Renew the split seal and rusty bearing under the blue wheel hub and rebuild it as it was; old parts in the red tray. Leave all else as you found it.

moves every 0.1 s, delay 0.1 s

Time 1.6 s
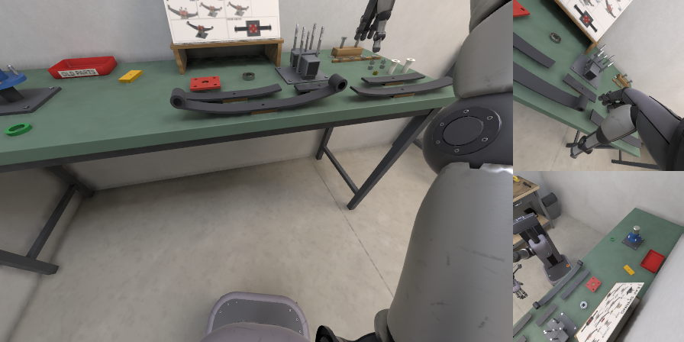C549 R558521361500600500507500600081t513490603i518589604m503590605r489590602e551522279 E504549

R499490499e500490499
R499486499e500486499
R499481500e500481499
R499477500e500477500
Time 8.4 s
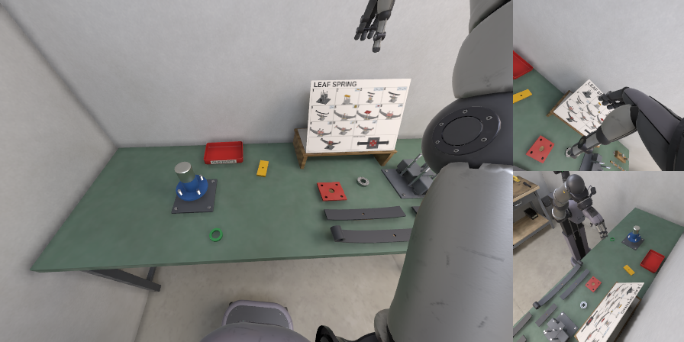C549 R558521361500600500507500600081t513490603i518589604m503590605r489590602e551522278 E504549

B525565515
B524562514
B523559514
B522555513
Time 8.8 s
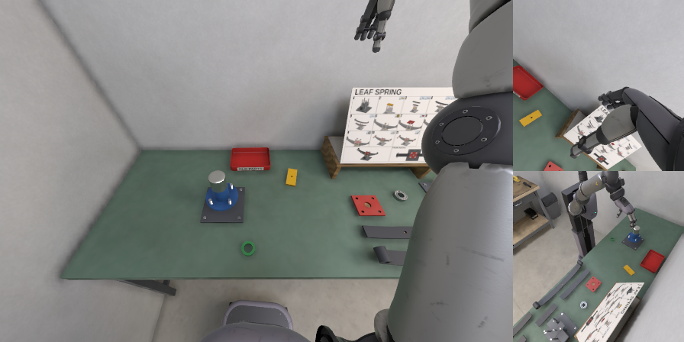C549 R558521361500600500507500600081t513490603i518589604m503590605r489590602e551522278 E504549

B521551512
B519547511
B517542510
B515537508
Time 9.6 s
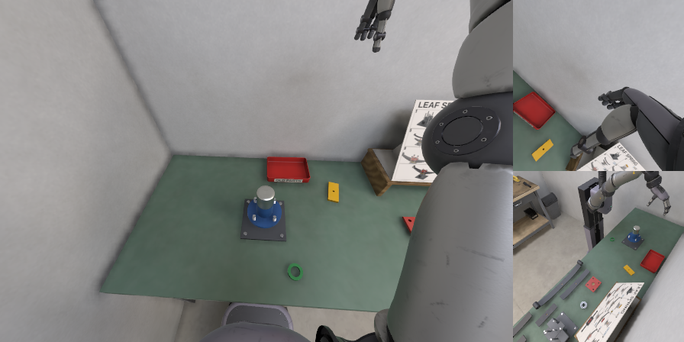C549 R558521360500600500507500600081t513490603i518589604m503590605r489590602e552522278 E504549

B504509502
hold
hold
hold
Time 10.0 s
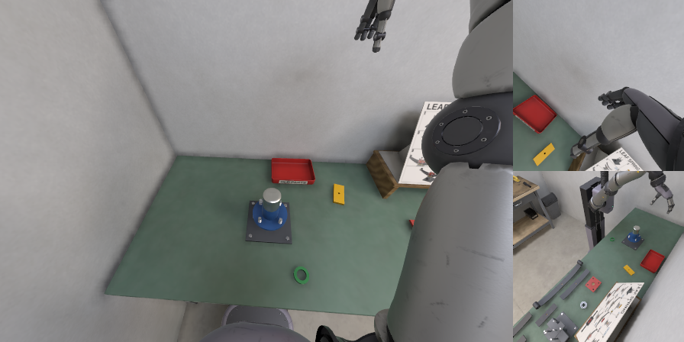C549 R558521361500600500507500600081t513490603i518589604m503590605r489590602e551522279 E504549

hold
hold
hold
hold
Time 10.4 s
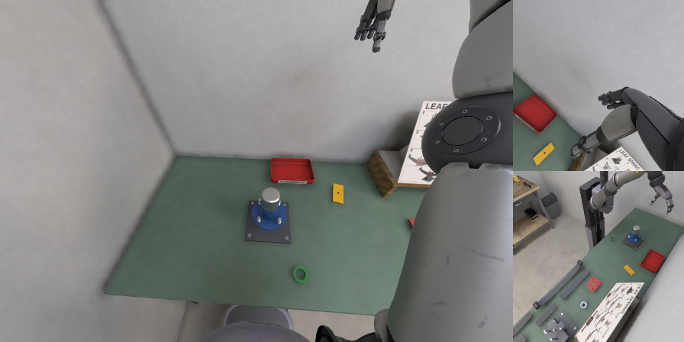C549 R558521361500600500507500600081t513490603i518589604m503590605r489590602e551522279 E504549

Ri501500500r500489501
Rm501500500r500467495
Ri502500500m502500500r501448474
Rr502455458
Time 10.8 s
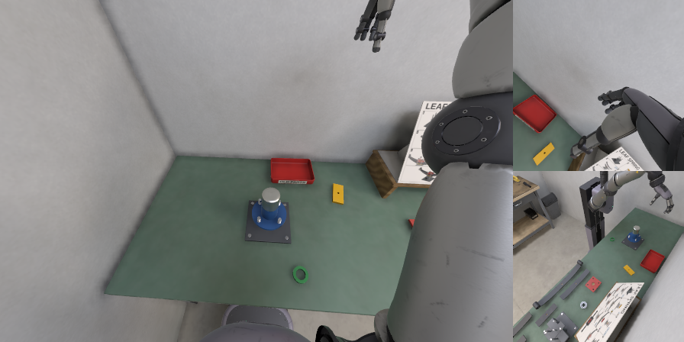C549 R558521361500600500507500600081t513490603i519589604m504590605r490557597e551522279 E504549

Rr502477459
hold
hold
Rr500500497
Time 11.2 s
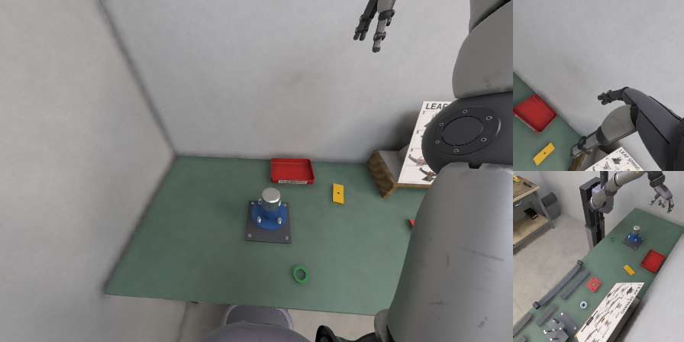C549 R558521361500600500507500600081t513489603i520589604m505590605r492534557e551522279 E504549

R498500500
R495501502501497501500
R490503505502493502500
R483506509503489503500
R476509513505485505500
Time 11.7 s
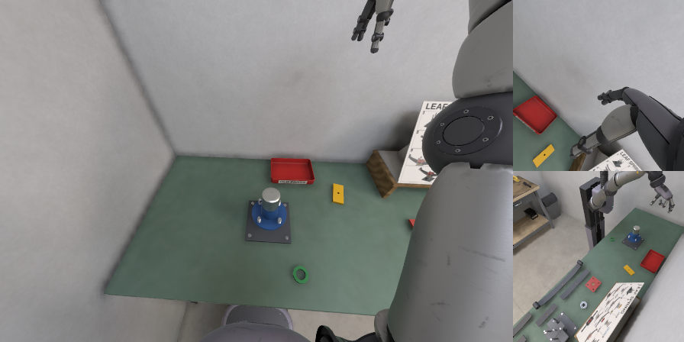C549 R556522362498600501502499600081t513489603i520589604m505590605r492534555e552522278 E504549

R468511516507481507500
R460513517509477509500e504497495
R452513517511475512500e504496495
R446513516513475514500e504496494
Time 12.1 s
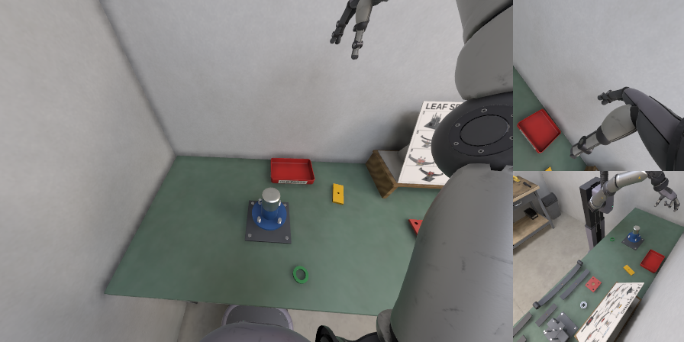C549 R545526367489599507480491598081t513489603i520589604m505590605r492534555e553521277 E504549

R441512514515476517500e507495493
R438511512517479520500e508495492
R436510508518483522500e509495491
R437510504518488523500e510496490
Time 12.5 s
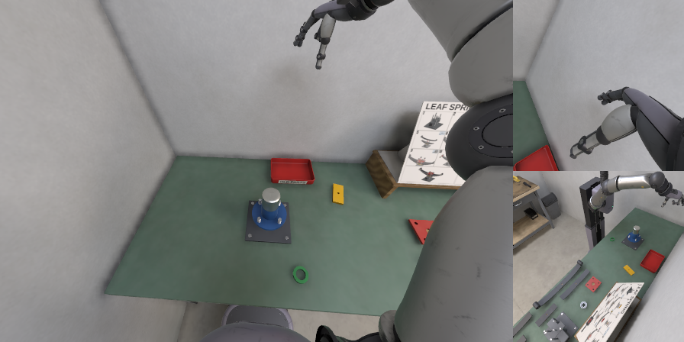C549 R525530373467593518459469585081t513489603i520589604m505590605r492534555e555520275 E504549

R440512499515494523500e510496489
R446516495512501522500e510495489
R453525490507507519500e511495489
R461535486501513514500e511496489
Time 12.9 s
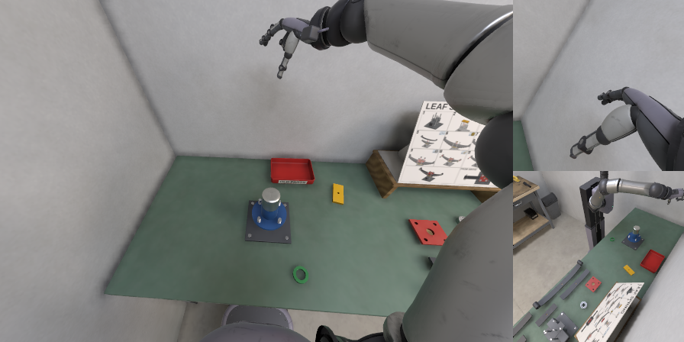C549 R507533373445579528463446576081t513489603i520589604m505590605r492534555e557519272 E504549

R471541487493521511500e508497492
R482541495485529512500e501499498
R493538503480536515500e495501503
R502539504476541515500e490502507
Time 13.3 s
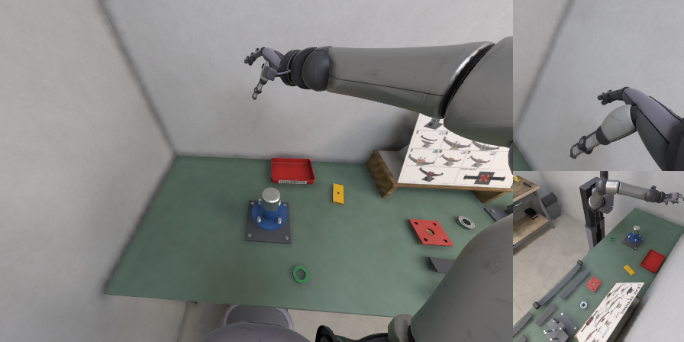C549 R496545370440570538488445583081t513489603i520589604m505590605r492534555e560518270 E504549

R508543499474542513500e489502508
R511548489473542510500e489502508
R513551478472540506500e489502508
R514552467472539502500e489503508
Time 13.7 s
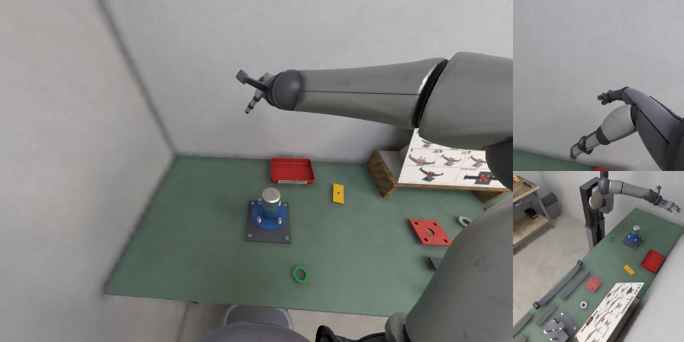C549 R499561370449574544542477588081t513489603i520589604m505590605r492534555e556519273 E504549

R514550458472536498500e490503507
R514546451472533495500e490503507
R514540447473530493500e491503507
R513533445475527491500e491503506
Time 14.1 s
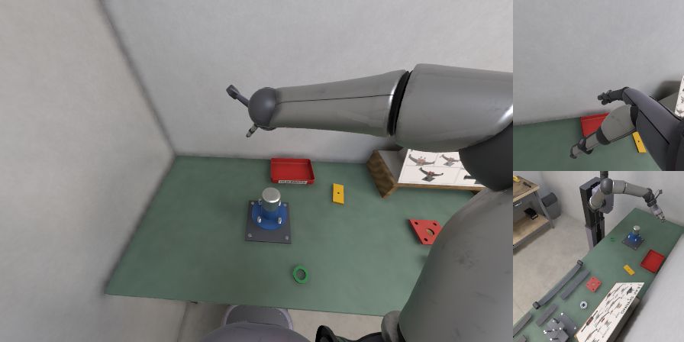C549 R505578356467588535575502566081t513489603i520589604m505590605r492534555e553519275 E504549

R512527446477523489500e492503506
R511520448479520488500e492503505
R510514452481517488500e494502505
R509509458483514489500e494502504
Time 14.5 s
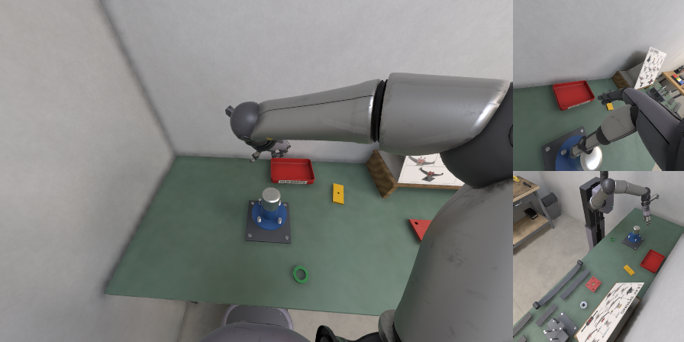C549 R509587340483597519589506545081t513489603i520589604m505590605r492534555e551520276 E504549

R507505465486510490500e496502504
R506503473489508492500e497502503
R504501480493505494500e498501502
R502500488496503496500
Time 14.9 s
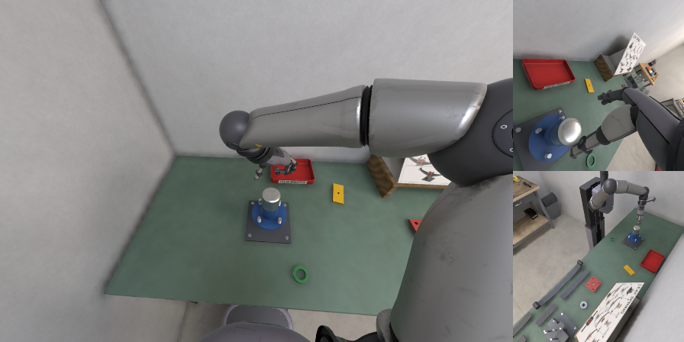C549 R512590327497600504595502532081t513489603i520589604m505590605r492534555e550521277 E504549

hold
hold
hold
R500513499t500501501i500497501m500498500
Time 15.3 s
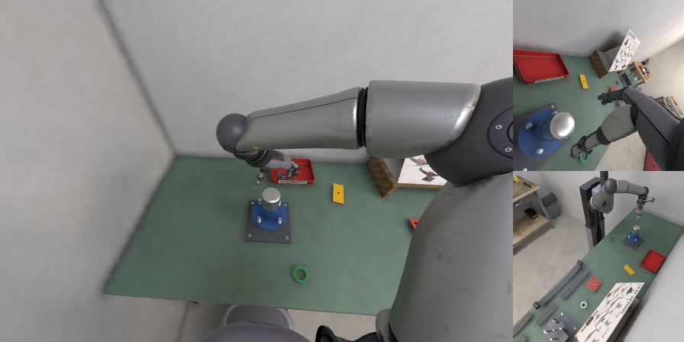C549 R513590324500600500596500529081t513489603i520589604m505590605r492534555e549521277 E504549

R500527499499501500500t500505501i500492501m500495500
R499538499t500506501
R499539500t500506501i500495500m500495500
R499528500m500495500
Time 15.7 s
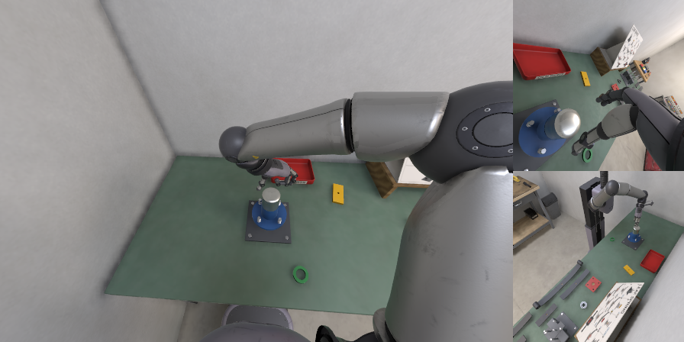C549 R513599323500600499596500528077t513493604i520581605m505585605r492534555e548523280 E504549

hold
R499504499
hold
Rt500501500i500498500m500497500
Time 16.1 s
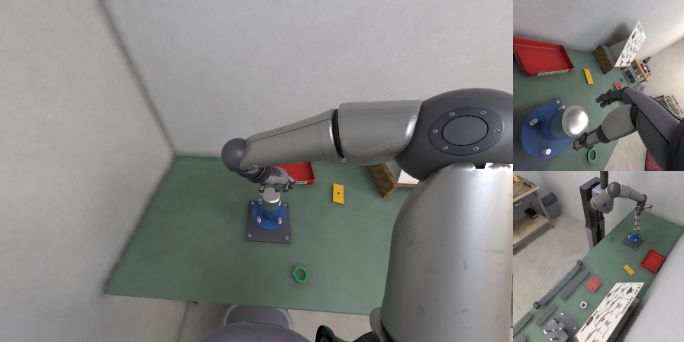C549 R513604324500600499596500528071t513497605i520581605m505581605r492534555e547525283 E504549

Rt500511502i500493501m500493500r500500498
Rt500501500i500501500m500501500r500500501
Ri500502500m500502500r500500501
Rm500504500r500500501
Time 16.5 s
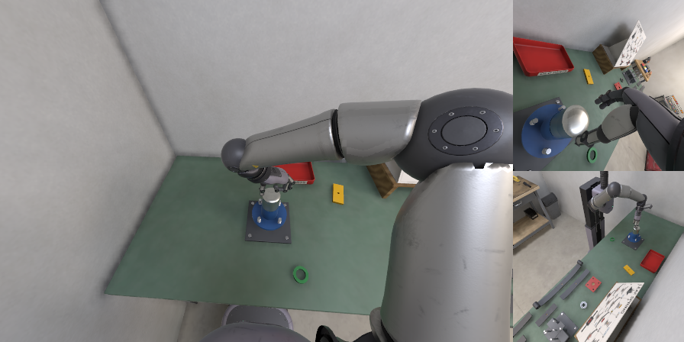C549 R513604323500600499596500528066t513500605i520579606m505579605r492534556e547525283 E504549

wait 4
R499499499
hold
hold
R497508503
R495517506501500501500
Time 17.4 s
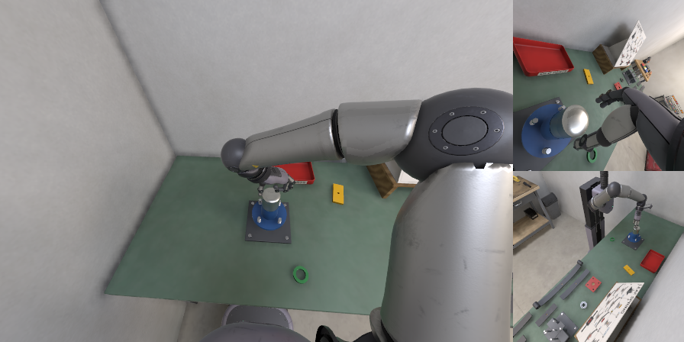C549 R513604323500600499596500528070t513498605i520580605m505581605r492534556e547525283 E504549

R495525506
R497526504
R499524501
R499520499t500503500i500496500m500496500
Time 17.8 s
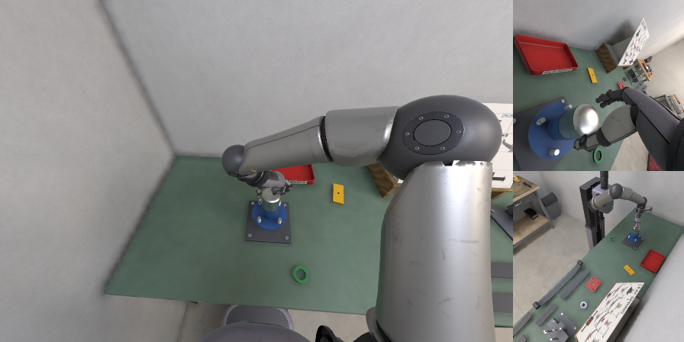C549 R512612325499600500596501528070t513498605i520580605m505581605r492534556e545529286 E504549

R500513499t500504500m500495500
Ri500496500m500495500
Rt500504500i500496500m500495500
R499500499t500504500i500496500m500495500
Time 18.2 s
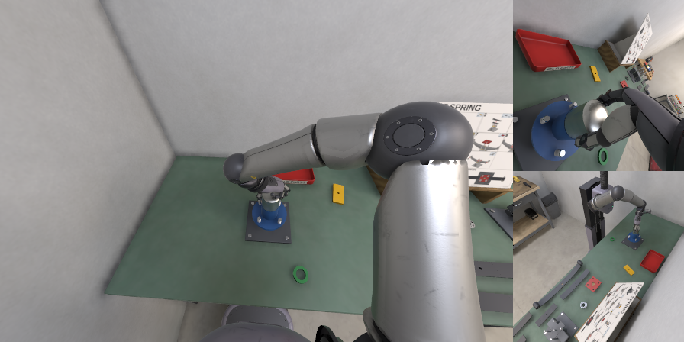C549 R512616325499600500596501528062t513502605i520576605m505576605r492534556e544531288 E504549

Ri500496500m500495500
Rt500504500i500496500m500495500
Ri500496500m501500500
Rt500499500i500501500
Rt501519498i499491499m500490498r500500499
Rt503539491i499481498m499480495r500500497
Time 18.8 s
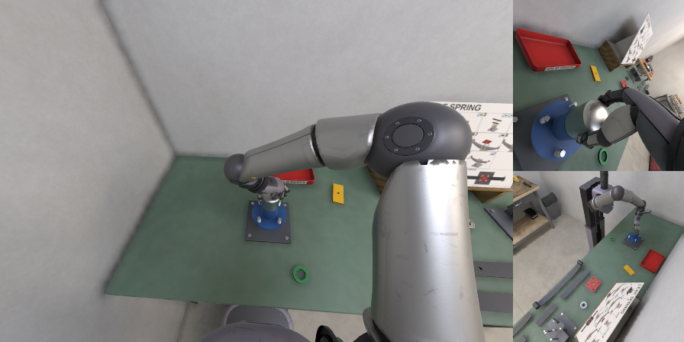C549 R512616325499600500596501528053t513506605i520572605m506572605r492534555e544531288 E504549

Rt505551480i498472494m499473491
Rt504549481
Rt505551478i498471493m499471490r500500498
Rr500500498
Rr500500498
hold
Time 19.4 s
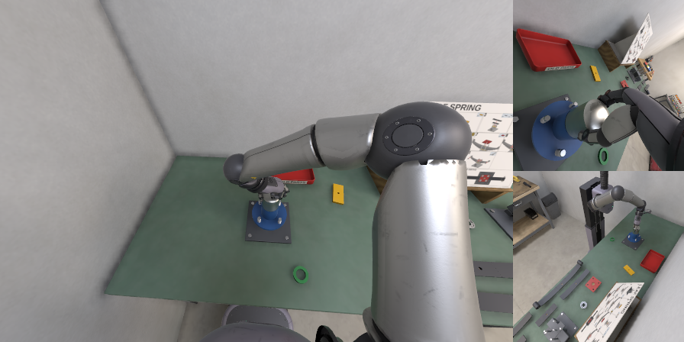C549 R512617325499600500596501528049t514509605i521570605m505571605r492534551e544531288 E504549

Rr500500498
hold
hold
Rr500501498
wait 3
R500493499t504550478r500501499
R500486499
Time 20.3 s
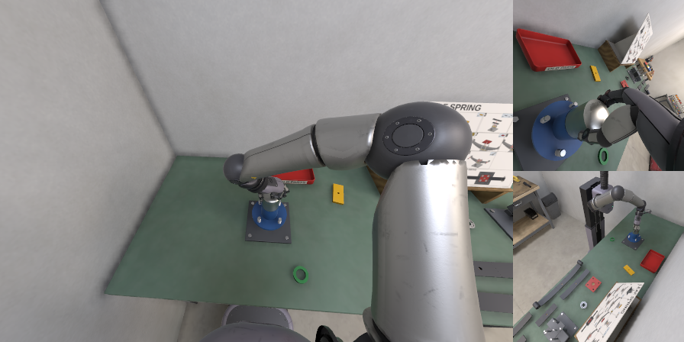C549 R512617325499600500596501528049t514509605i521570605m505571605r492535548e544531288 E504549

R500475499
R499466498
R499461499
R499461499
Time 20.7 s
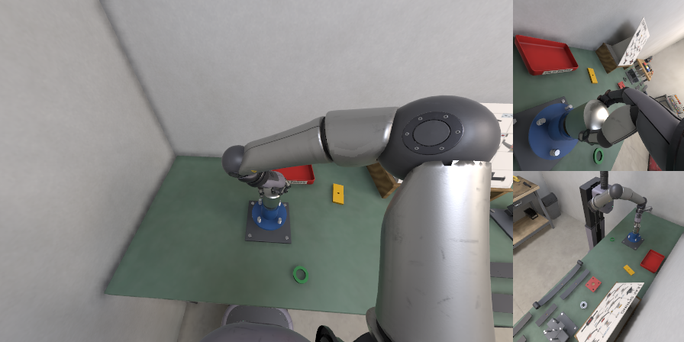C549 R512609325499600500596501528049t513509605i521570605m505571605r492536547e545528286 E504549

R500472500
hold
R500495499
R499498500
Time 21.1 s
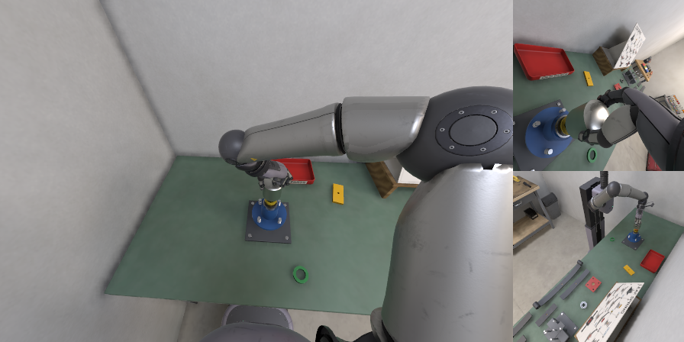C549 R512600325499600500596501528049t513509605i521570605m505571605r492536547e547525282 E504549

hold
hold
hold
R495496508500495499500t505548481i496473494m500474492
R489493520500490499500t504541487i497477496m500477494r500501500
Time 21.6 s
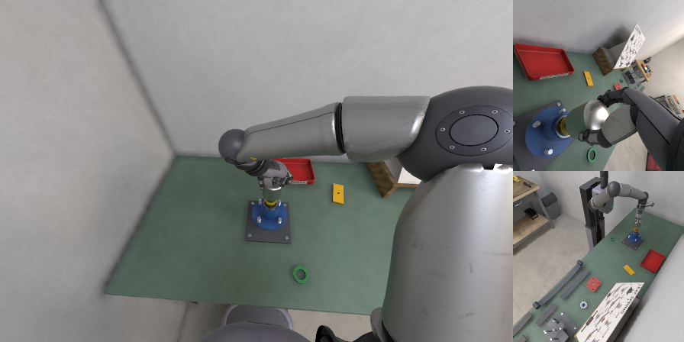C549 R512600326499600500596501529049t513509605i521570605m505571605r492536547e547525282 E504549

R477496542500483500500t503535491i497480497m501480496
R468504560500478500500t502531493i498482498m501482496
R462517571500475500500t502528494i498484498m501484496
R462530572501475500500t501527495i499485498
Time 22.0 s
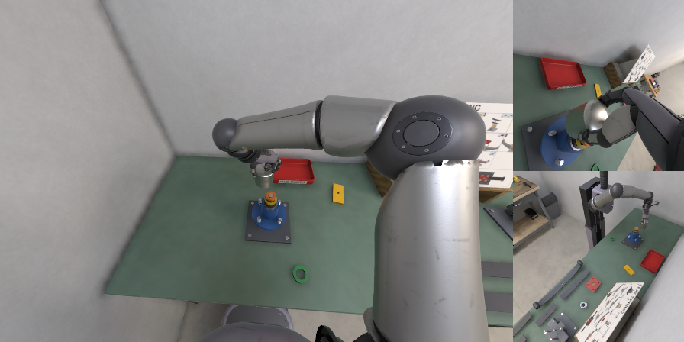C549 R503600343500600499587500550050t513508605i519570605m506571605r492537547e540531288 E504549

R468549561501479500500t501526496i499486499m500485497
R476565546501484501500t501525496m500486497
R485579527501490501500t501524497i498488499m499487498
R492585513m499488498
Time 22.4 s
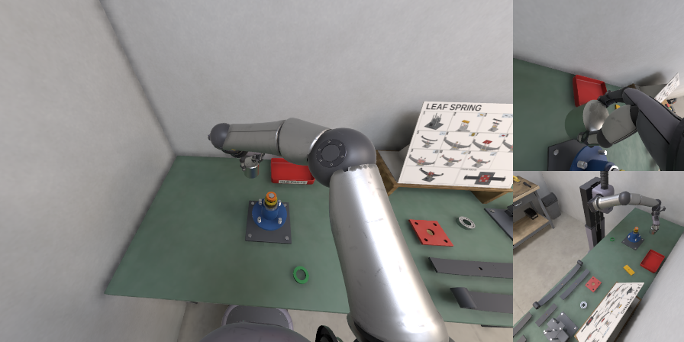C549 R494619360500600499575501566051t513506605i520570606m506570605r492537547e530549297 E504549

R496581504t501524497
R498571500
R499553498501500500500t501523497i499489499
R500536498t501518498i499492499m500491498
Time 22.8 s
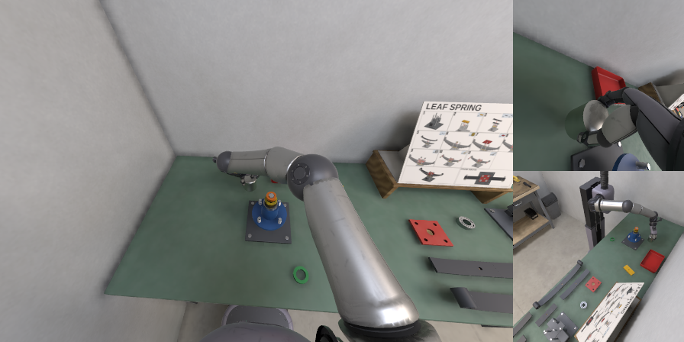C549 R493644361499600499574501567051t513506605i519570606m505570605r492537547e525564300 E504549

R500519498t500506500i500497500m500497500
Rt500499500i500501500m500501500
Rt500498500i500502500m500502500
Rt500497500i500503500m500503500
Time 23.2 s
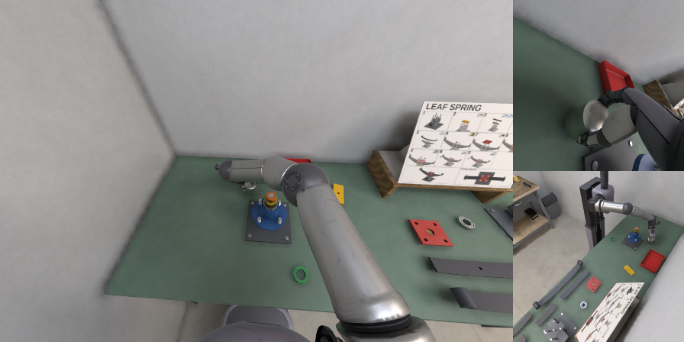C549 R493649361500600500574500567056t513503605i519572606m505572606r492537547e524568300 E504549

Rt500496500i500504500m500504500
Rt500493500i500508500m500509500r500498504
Rt500495500r500497505
Rr500498505
Rr500499505
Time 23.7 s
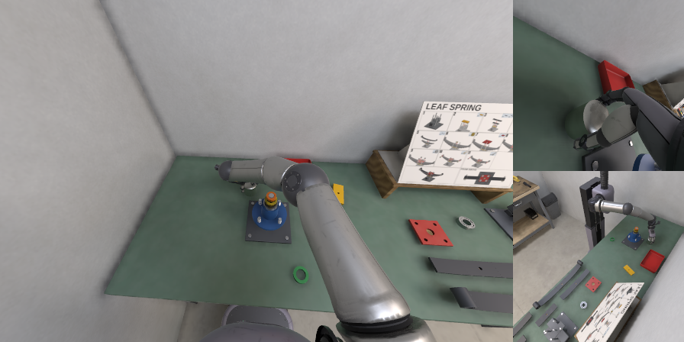C549 R493649361500600500574500567070t513497605i519579606m505580606r492534551e524568300 E504549

Rt500501500
Rr500500503
hold
Ri501501500
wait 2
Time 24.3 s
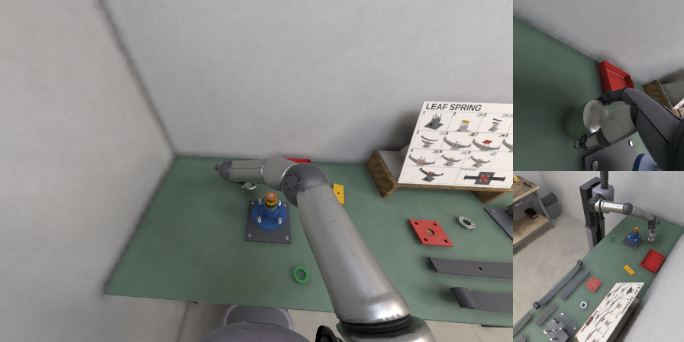C549 R493649361500600500574500567070t513498605i520581606m505581606r492534555e524568300 E504549

R499489499
R500479499
R500467500e503475497
R500459499500502500500t500504500i500497500m500496500
R501446497500514500500t500512500i500489500m500488500
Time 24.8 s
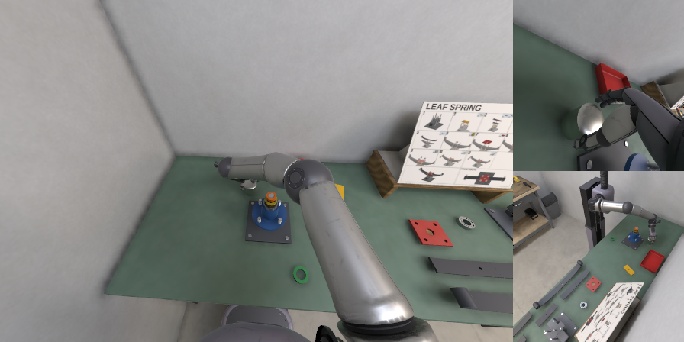C549 R493642361499600500574500567070t513498605i520581606m505581606r492534555e525561299 E504549

R502435493500529500500
R508428482500545500500t500501500i500501500m500500499
R515428468499554500500t500508500i499497500m500497500r500500499
R524438451499558500500t499500500i499500500m500499500r500499500
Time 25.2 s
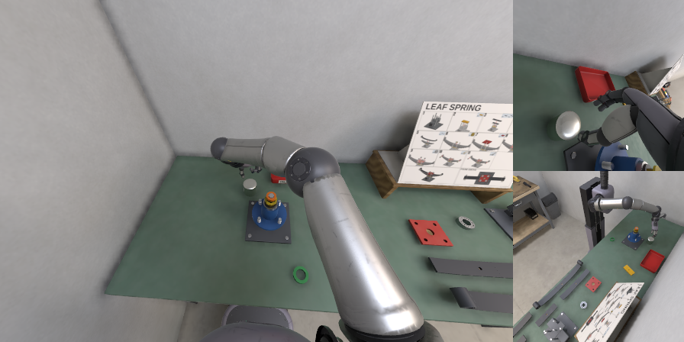C549 R495622358499600501592501538054t513507605i520574606m505573605r492534555e524553297 E504549

R532451437499557500500t500509499i499494499m500493499r500500499
R537464428499555499500t501514498i500492499m500491498r500500497e537454484
R538474426499554499500t500501500i501500500m500499500r500500501e540455480
R530485441499560499500t500496500i501500500r500500501e532472486
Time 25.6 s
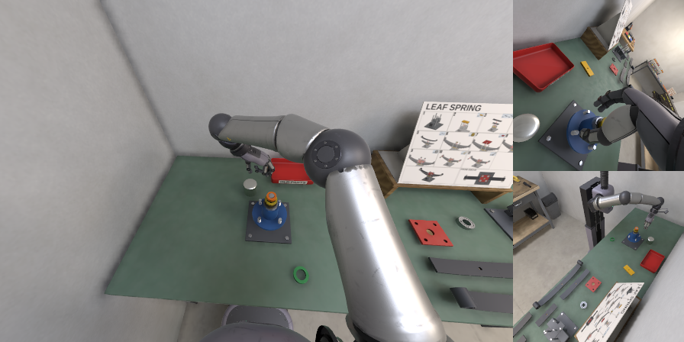C549 R503607342499600501598502482040t513515604i519568605m505567604r492534554e531543294 E504549

R519494461498567500500r500500502e529494497
R509501481498573500500e525508505
R504505492498575500500t500498500e528513507
R502506496498576500500e542519507
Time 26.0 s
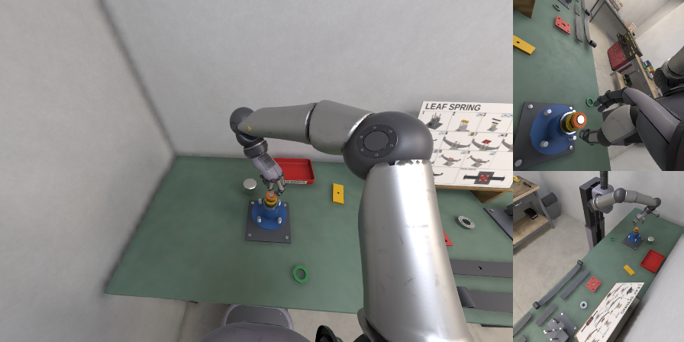C549 R511603326499600501552502415044t513511604i520568605m505568605r492534555e544537292 E504549

R501505497499575500500e558526504
R501504497499570500500e565530499
R501505498499562500500e562530494
R500512499499542500500e544528495
